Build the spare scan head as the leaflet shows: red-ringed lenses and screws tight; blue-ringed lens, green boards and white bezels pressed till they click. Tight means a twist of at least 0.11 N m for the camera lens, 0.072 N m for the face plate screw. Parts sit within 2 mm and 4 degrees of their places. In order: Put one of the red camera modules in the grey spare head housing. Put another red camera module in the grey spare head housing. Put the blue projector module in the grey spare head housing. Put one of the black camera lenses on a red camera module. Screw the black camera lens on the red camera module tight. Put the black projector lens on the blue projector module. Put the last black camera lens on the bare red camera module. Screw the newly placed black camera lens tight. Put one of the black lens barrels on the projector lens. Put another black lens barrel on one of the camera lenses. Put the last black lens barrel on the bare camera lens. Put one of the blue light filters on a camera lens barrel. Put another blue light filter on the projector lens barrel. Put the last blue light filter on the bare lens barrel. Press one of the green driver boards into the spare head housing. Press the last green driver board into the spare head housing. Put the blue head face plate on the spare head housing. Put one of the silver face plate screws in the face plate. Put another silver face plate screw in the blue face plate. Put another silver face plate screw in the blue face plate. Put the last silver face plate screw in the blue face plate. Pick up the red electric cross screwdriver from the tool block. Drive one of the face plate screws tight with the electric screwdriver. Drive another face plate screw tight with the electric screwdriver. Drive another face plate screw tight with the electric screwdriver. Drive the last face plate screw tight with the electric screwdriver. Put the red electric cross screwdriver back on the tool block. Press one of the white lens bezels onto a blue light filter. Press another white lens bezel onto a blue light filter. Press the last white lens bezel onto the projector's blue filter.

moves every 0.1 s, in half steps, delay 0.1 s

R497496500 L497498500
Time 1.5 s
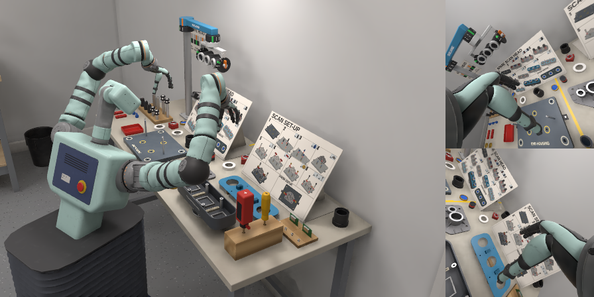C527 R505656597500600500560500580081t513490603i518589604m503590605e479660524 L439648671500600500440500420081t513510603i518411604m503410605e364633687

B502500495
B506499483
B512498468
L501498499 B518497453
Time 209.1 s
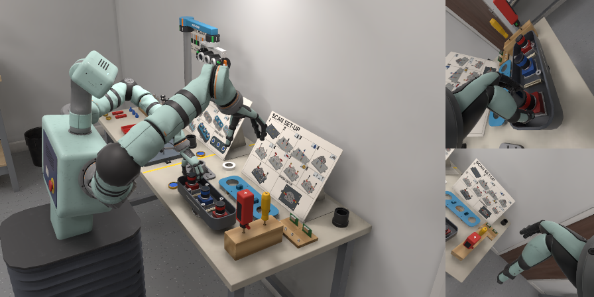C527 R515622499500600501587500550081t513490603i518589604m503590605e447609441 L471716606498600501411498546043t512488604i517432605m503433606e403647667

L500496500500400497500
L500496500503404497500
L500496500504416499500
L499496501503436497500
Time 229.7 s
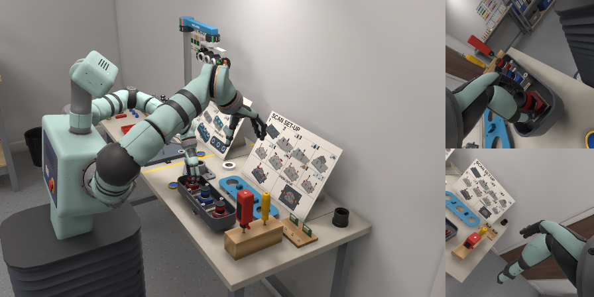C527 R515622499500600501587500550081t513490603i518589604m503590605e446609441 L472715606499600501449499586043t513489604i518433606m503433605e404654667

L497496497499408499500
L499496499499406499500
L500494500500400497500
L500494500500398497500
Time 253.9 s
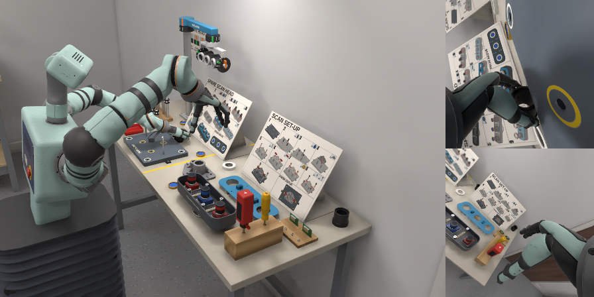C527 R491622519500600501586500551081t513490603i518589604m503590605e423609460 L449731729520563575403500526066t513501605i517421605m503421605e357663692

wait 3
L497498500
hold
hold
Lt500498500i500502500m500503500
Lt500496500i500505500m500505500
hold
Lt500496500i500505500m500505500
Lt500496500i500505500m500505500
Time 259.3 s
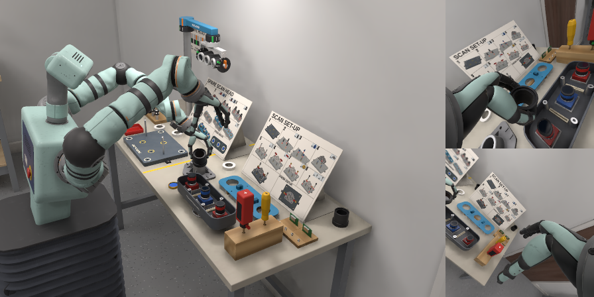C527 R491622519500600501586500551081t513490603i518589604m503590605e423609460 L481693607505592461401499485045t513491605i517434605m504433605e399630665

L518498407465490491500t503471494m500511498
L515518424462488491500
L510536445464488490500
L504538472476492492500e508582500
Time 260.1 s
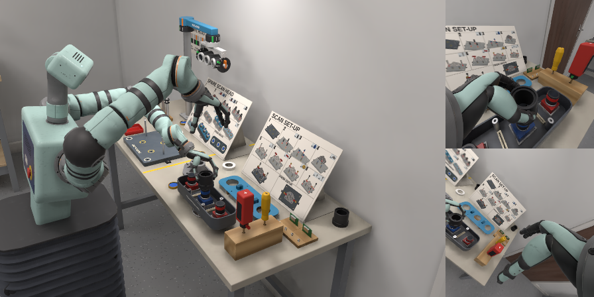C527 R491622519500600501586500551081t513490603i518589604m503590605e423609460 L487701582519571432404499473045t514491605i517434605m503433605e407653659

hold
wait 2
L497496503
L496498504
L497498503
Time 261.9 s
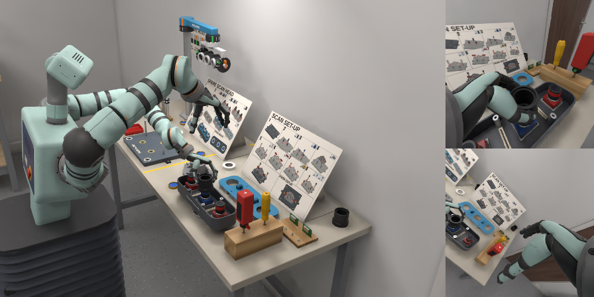C527 R491622519500600501586500551081t513490603i518589604m503590605e423609460 L487705582518575436404499473045t514492605i517434605m503433605e409652657

L497508500
L497506500t499471493
L497506503
L497506503
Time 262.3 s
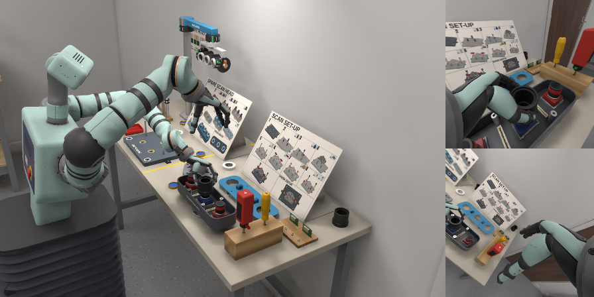C527 R491622519500600501586500551081t513490603i518589604m503590605e423609460 L487707582518575436404499473045t513492605i517434605m503433605e409655657

L499506501
L499506501
L497508500
L497508500
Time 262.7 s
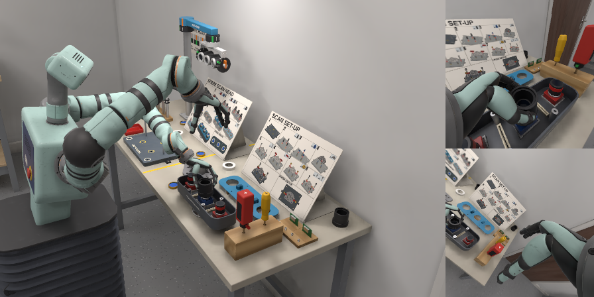C527 R491622519500600501586500551081t513490603i518589604m503590605e423609460 L487709582518575436404499473045t513492604i517434605m503433605e409657657

L499506501
L499506501
L497508500
L497508500
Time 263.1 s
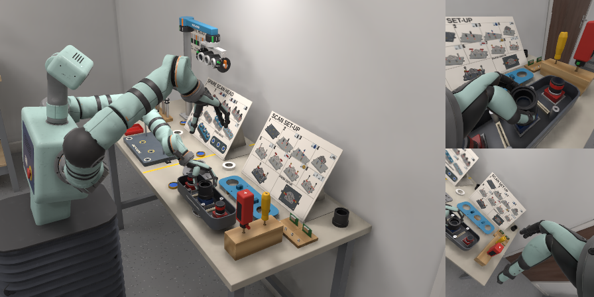C527 R491622519500600501586500551081t513490603i518589604m503590605e423609460 L487712582518575436404499473045t513492604i517434605m503433605e409659657

L499506501
L499506501
hold
hold
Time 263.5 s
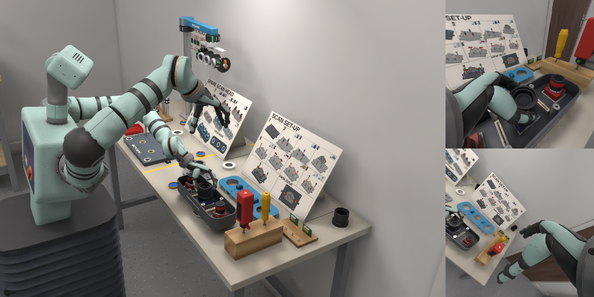C527 R491622519500600501586500551081t513490603i518589604m503590605e423609460 L486713582517575436404499473045t513492604i517434605m503433605e409660657

L497496500
hold
L499498501
hold
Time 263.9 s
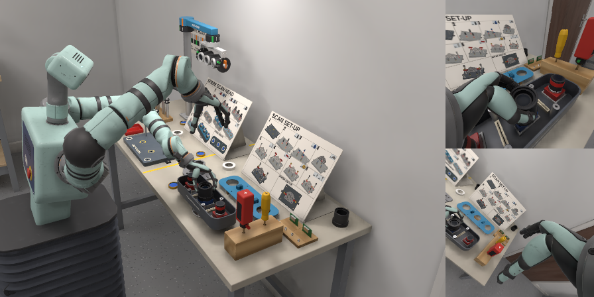C527 R491622519500600501586500551081t513490603i518589604m503590605e423609460 L486713582517575436404499473045t513492604i517434605m503433605e409660657

Lt501475496i500515497m500509498
Lt500489499i500506499m500504499
Lt500501500i500499500m500499500
L499498501
Lt500501500i500498500m500498500
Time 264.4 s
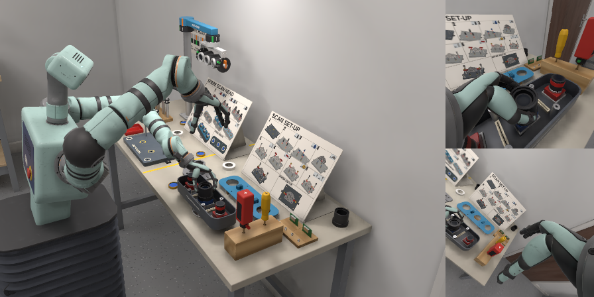C527 R491622519500600501586500551081t513490603i518589604m503590605e423609460 L487713582518575436404499473048t513494604i518433605m503432606e409660657

L497498500t500501500i500498500m500498500
Lt499504500i500496500m500495500
Lt499507500i500492500m500492500
Lt499504500
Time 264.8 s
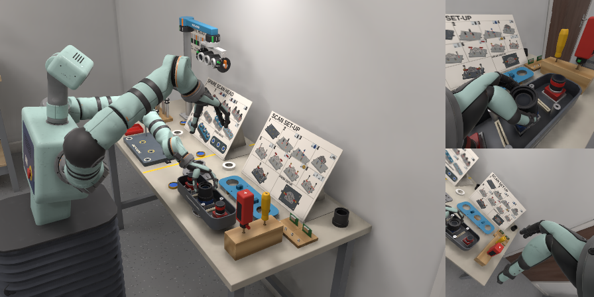C527 R491622519500600501586500551081t513490603i518589604m503590605e423609460 L487714582518575436404500473054t513496604i518430605m503429606e408661657

Li500495500
Lt500499500
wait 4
L496480501
L496458501
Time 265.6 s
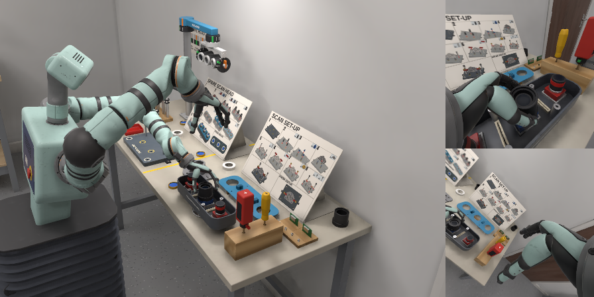C527 R491622519500600501586500551081t513490603i518589604m503590605e423609460 L487714582518575436404500473063t513499604i518424605m503423605e408661657

L497432500
L497410500e500424500
L497402500
L497400500
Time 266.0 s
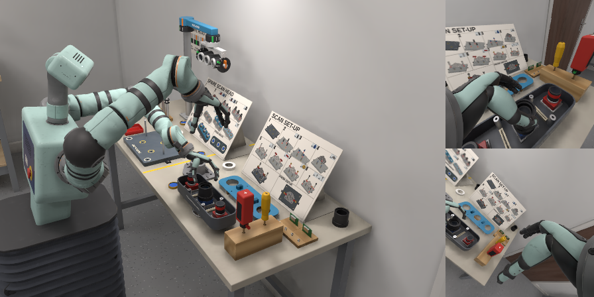C527 R491622519500600501586500551081t513490603i518589604m503590605e423609460 L487700582518575436404500473063t513499604i518424605m503423605e408650658

L497402500
L497402503
L496408501
L497418500e488444490
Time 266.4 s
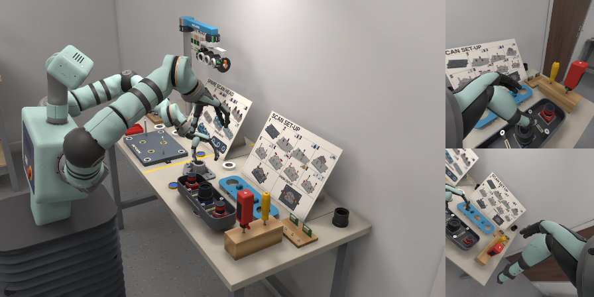C527 R491622519500600501586500551081t513490603i518589604m503590605e423609460 L487679582518575436404500473063t513499604i518424605m503423605e406633657

L497436500
L497454500
L499474501
L497490503
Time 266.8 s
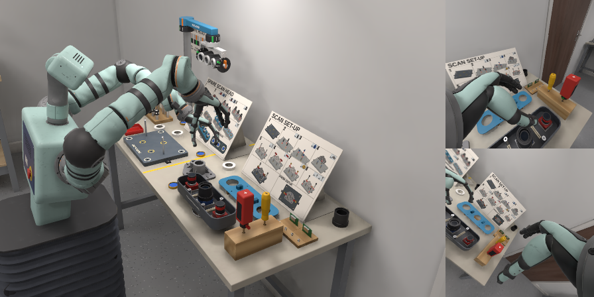C527 R491622519500600501586500551081t513490603i518589604m503590605e423609460 L487665582518575436404500473063t513499604i518424605m503423605e403624656

L496496501
hold
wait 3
L496498498
hold
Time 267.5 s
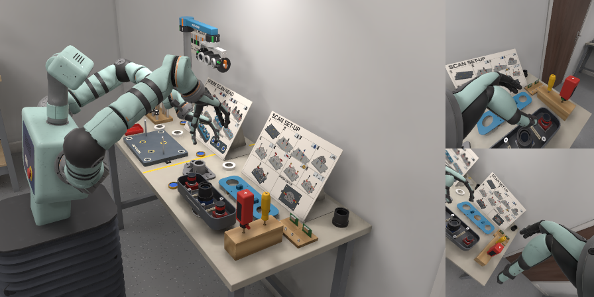C527 R491622519500600501586500551081t513490603i518589604m503590605e423609460 L487664582518575436404500473063t513499604i518424605m503423605e403624656

hold
hold
B501497500
B502492500
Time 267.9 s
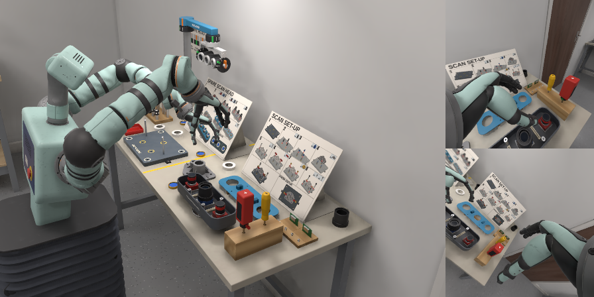C527 R491622519500600501586500551081t513490603i518589604m503590605e423609460 L486664582518575436404500473063t513499604i518424605m503423605e403624655

B504485500
B506478500
B508472500
B510466500
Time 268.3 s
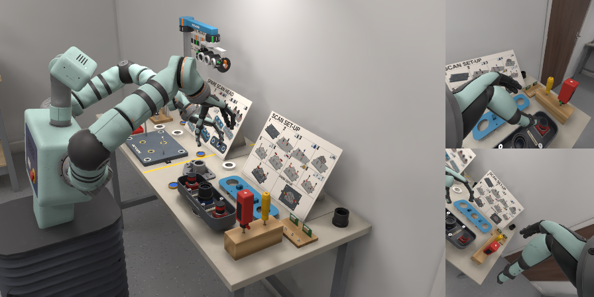C527 R497622514500600501586500551081t513490603i518589604m503590605e428609456 L492664577518575436404500473063t513499604i518424605m503423605e408624651

L500498497 B511460499
B512454499
B514450500
B515445500
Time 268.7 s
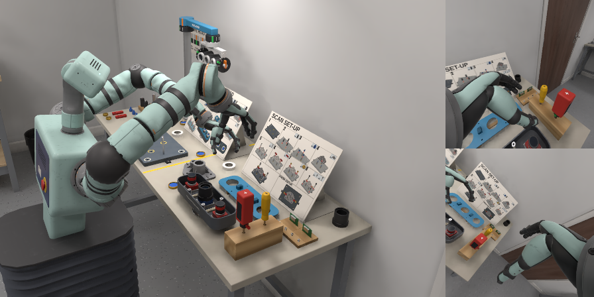C527 R511622500500600501586500550081t513490603i518589604m503590605e441609443 L506664563518575436404500473063t513499604i518424605m503423605e421624638

B516441500
B517438500
B518436499
B518434499
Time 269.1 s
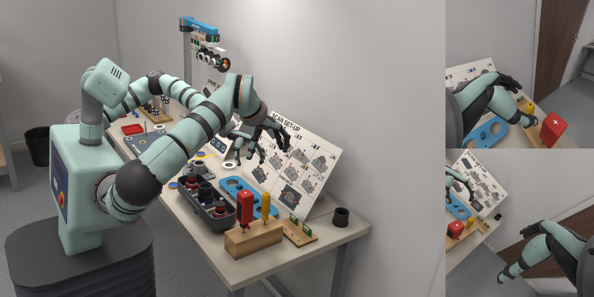C527 R531622480500600501586500550081t513490603i518589604m503590605e460609424 L526664543518575436404500473063t513499604i518424605m503423605e440624619

B519433500
B519432500
B518432499
B518434499
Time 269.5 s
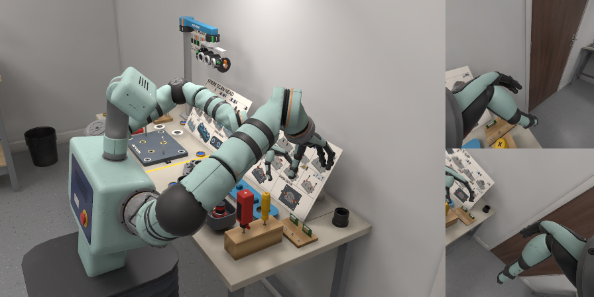C527 R554622458500600501586500550081t513490603i518589604m503590605e482609402 L549664521517575436404500473063t513499604i518424605m503423605e463624597

B518436500
B517437500
B516440499
B516444499
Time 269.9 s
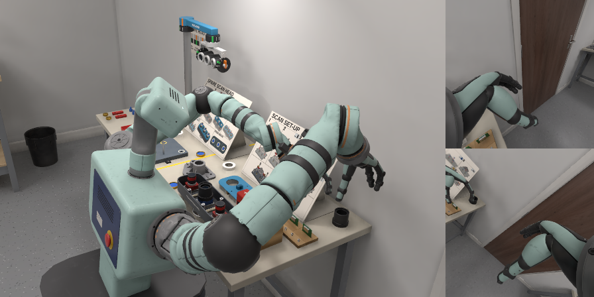C527 R575622437500600501587500550081t513490603i518589604m503590605e503609381 L570664500517575436404500473063t513499604i518424605m503423605e484624576

B515449500
B513453500
B511458500
B510463500
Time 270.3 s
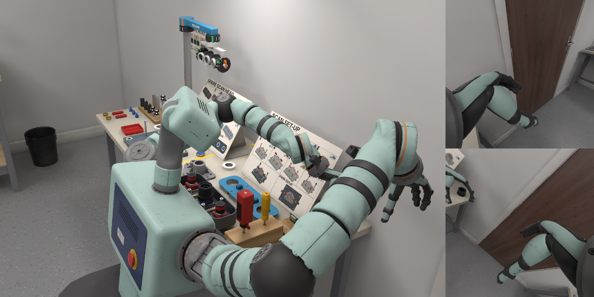C527 R591622420500600501587500550081t513490603i518589604m503590605e521609364 L587664483517575436404499473063t513499604i518424605m503423605e502624559

B509469500
B507476500
B505483500
B503489500
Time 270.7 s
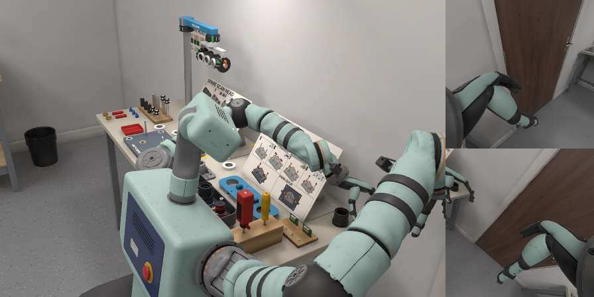C527 R601622411500600501587500550081t513490603i518589604m503590605e531609354 L597664473517575436404500473063t513499604i518424605m503423605e512624549

hold
hold
hold
hold
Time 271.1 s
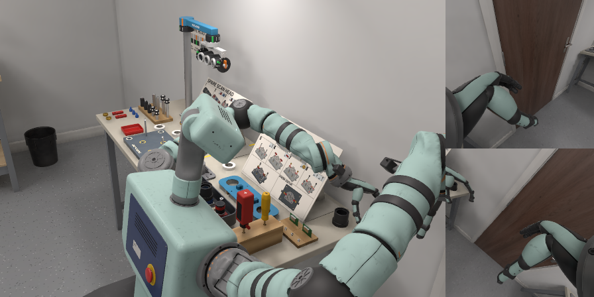C527 R602622410500600501587500550081t513490603i518589604m503590605e533609351 L597664473517575436404500473063t513499604i518424605m503423605e514624547

hold
hold
hold
hold
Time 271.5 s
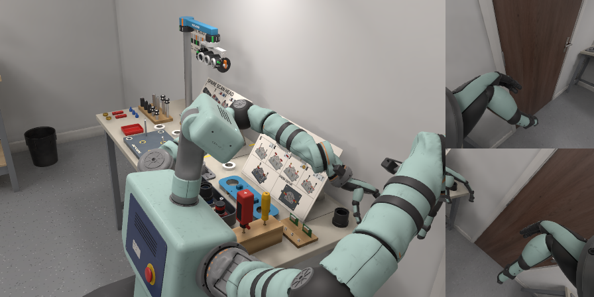C527 R602622409500600501587500550081t513490603i518589604m503590605e533609351 L598664472517575436404500473063t513499604i518424605m503423605e515624547

hold
R497502503 L496504501e507520505
R501520501e507518505 L500520500e515554513
R503538503499500501500e507536507 L503538503499500501500e522582518
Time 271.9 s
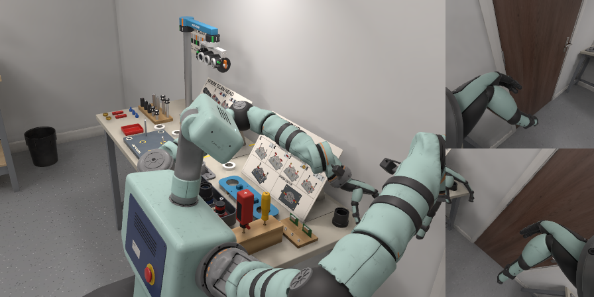C527 R602623410500600501587500550081t513490603i518589604m503590605e533609351 L597665472517575436404500473063t513499604i518424605m503423605e515625547

R503546503e507546507 L501548504e525594521
R500546503e501548504 L500548503e523590519
R494540500e497546506 L494540500e522580515
R489526497e495542510 L492524497e522572512
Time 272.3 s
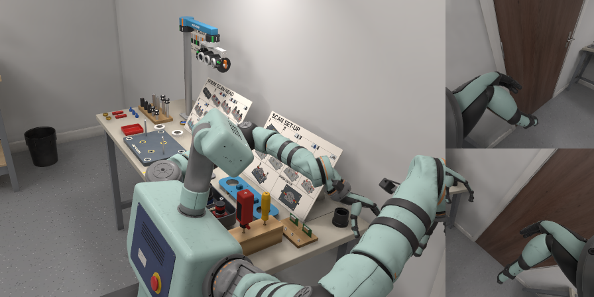C527 R603635411499600500587501550081t513490603i518589604m503590605e534619352 L598677473517575436404498473063t513499604i518424605m503423605e520644552

R487508495501500499500e495530510 L492504497501500499500e517554506
R489494497e498510504 L493494498e510526502
R493492498
hold
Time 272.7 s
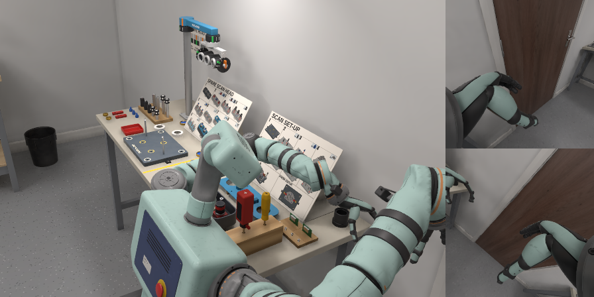C527 R602637410500600501587499550081t513490603i518589604m503590605e532625354 L598678473517575436404499473063t513499604i518424605m503423605e523655554

hold
L500500506501500499500
L501502518508498500500t500503500i500496500m500496500
L503506536515494505500
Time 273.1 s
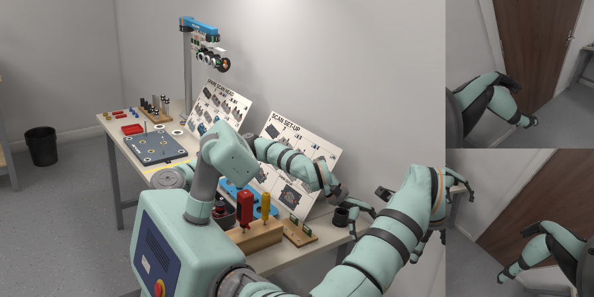C527 R602637410500600501587500550081t513490603i518589604m503590605e532625353 L598679473517576437404500473063t513499604i518423605m503423606e523655554

L506512560520492507500
L509516581521492505500
L513520594518494505500
L513524594517494506500
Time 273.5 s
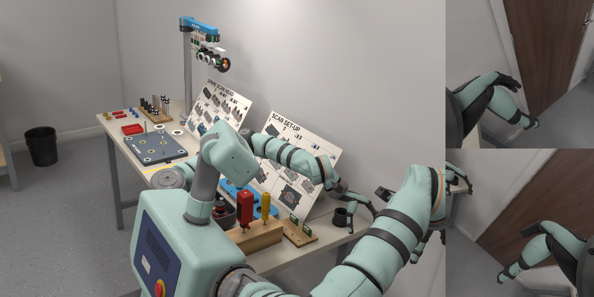C527 R602637409500600501587500550081t513490603i518589604m503590605e532625353 L600682488517585450405500468069t512502604i518420605m503419606e520653557

L513524591517494506500
L513524591517494506500
L512524590518494505500
L512524590518494505500
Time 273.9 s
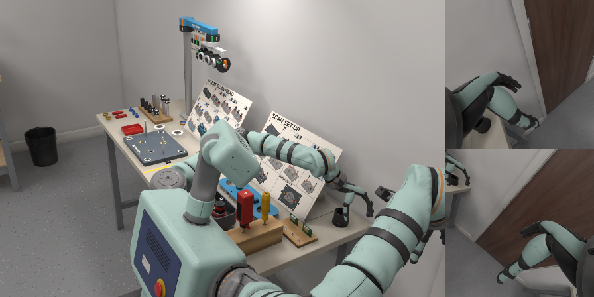C527 R602637410500600501587500550081t513490603i518589604m503590605e532625353 L603689509514591461407499464069t512502604i518420605m503419605e515655563

L513524591517492506500
L513526591517492506500
L513524591518494505500
L513520591517494506500
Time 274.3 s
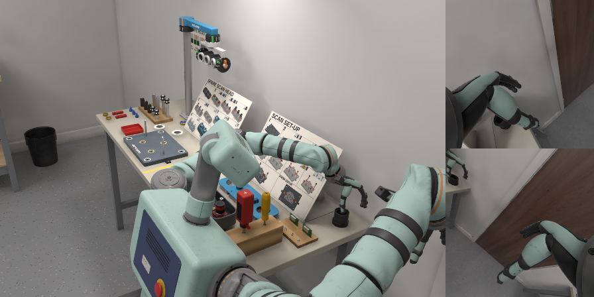C527 R602637410500600501587500550081t513490603i518589604m503590605e532625353 L606695530511596474409500459069t512502604i518420605m503419605e513657566

L513520591517494506500
L513522591517494506500
L512528587518492508500
L512538581518492508500
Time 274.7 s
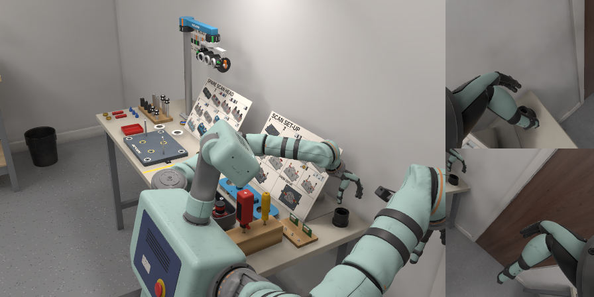C527 R602637410500600501587500550081t513490603i518589604m503590605e532625353 L609701551506599487411499455069t512502604i518420605m503419605e513660567

L509548563518494508500
L505554538517494506500
L501548518511496503500e513518488
L498536504
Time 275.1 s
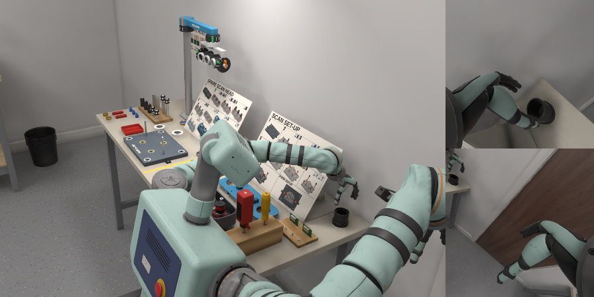C527 R602637410500600501587500550081t513490603i518589604m503590605e532625353 L611712564500600499413499451069t512502604i518420605m503419605e516665565

L497516500
hold
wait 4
L497496500
hold
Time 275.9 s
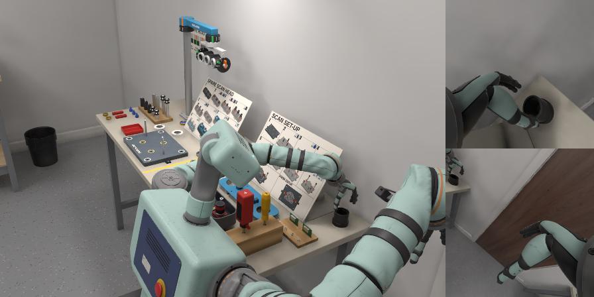C527 R602637410500600501587500550081t513490603i518589604m503590605e532625353 L611716564500600500413500451069t512502604i518420605m503419605e516667564

L497496500
hold
L497496500
L497498500
L493512501500498500500
L488530505
L491538505
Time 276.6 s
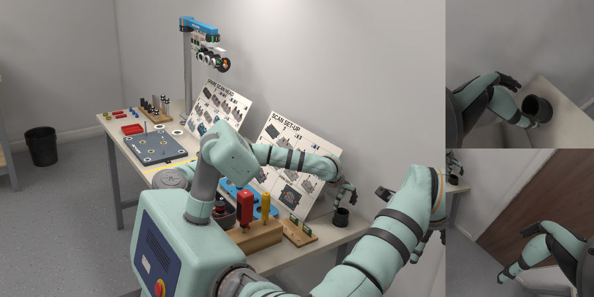C527 R602637410500600501587500550081t513490603i518589604m503590605e532625353 L611718564500600500413500450069t512502604i518420605m503419605e516667564

L494538503
L497528500
L497518500
hold
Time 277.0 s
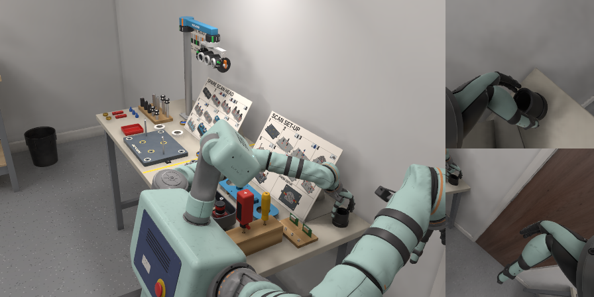C527 R602637410500600501587500550081t513490603i518589604m503590605e532625353 L610726565500600500413500450069t512502604i518420605m503419605e516672564

hold
hold
L496498501t500494500i500505500m500505500
hold
Lt500494500i500505500
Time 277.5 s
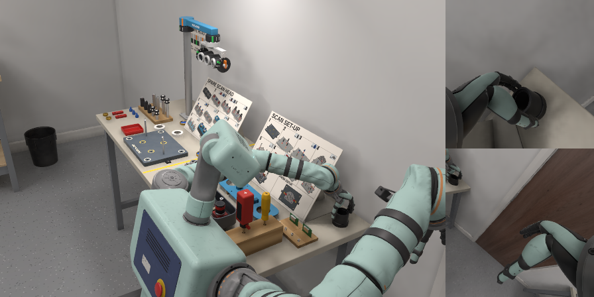C527 R602637410500600501587500550081t513490603i518589604m503590605e532625353 L610727565500600500413500450065t513499604i518422605m503422606e516672564

L497496500t500494500i500505500m500505500
Lt500494500i500505500m500505500
Lt500495500i500505500m500505500
Lt500495500i500505500m500505500
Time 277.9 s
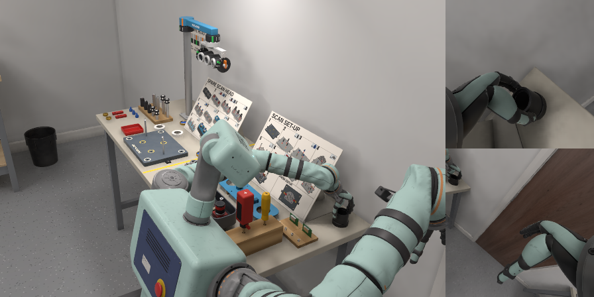C527 R602637410500600501587500550081t513490603i518589604m503590605e532625353 L610727565500600500413500450052t513492604i518428605m503428606e516672564

Lt500500501i500505500m500505500
Li501500500m500505500
Lt500495500i500502500m500501500
Lt501485498i500506499m500501499
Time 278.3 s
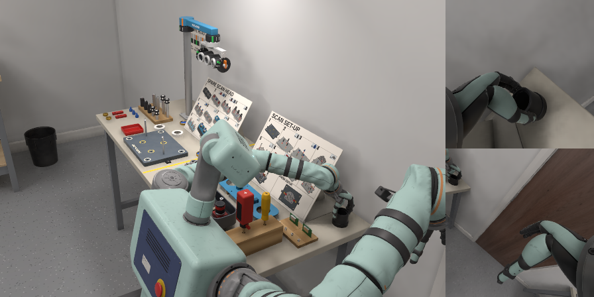C527 R602637410500600501587500550081t513490603i518589604m503590605e532625353 L610727565500600500413500450049t512493605i518431605m503432606e516672564

Lt502477496i499512499m500504499
Lt501478496i499513498m501507498
Lt501479496i499515498m501509498
Li500516498
